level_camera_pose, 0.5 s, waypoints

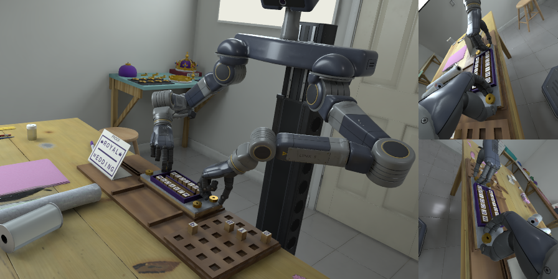R -99 479 1101, 0 100 -5, 17 -5 -98, 25, tips 15 27 124, 24 67 125, 6 68 125, -10 41 58, -22 40 52. L 65 479 914, -4 100 3, 86 5 -51, 28, tips 16 -26 125, 24 -68 125, 6 -68 125, -9 -41 60, -21 -40 54. Base. Camera 530, 3 32 95, 99 -10 0
R475620525500600495517495402025t500500500i500500500m500500500r500500500l500500500 L516620479496600503586505449028t500500500i500500500m500500500r500500500l500500500 B500500500

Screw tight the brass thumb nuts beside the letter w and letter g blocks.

R475620525505600497586494449025m500498500l501500499 L516619479495600498595506531028m500501500r500501505l500501504
